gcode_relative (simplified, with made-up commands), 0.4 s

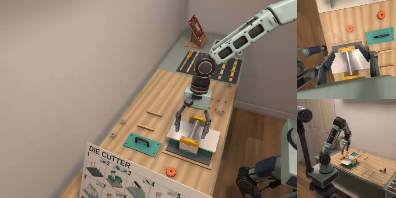R 449 116 998, 1 24 -97, 100 9 3, 93. Base. Camera 338 681 1657, 35 -67 -65, -90 -43 -4

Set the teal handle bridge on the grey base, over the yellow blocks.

G91 G1 X38.0 Y6.1 Z1.7 A-3.2 B-3.1 C15.2 S92.8
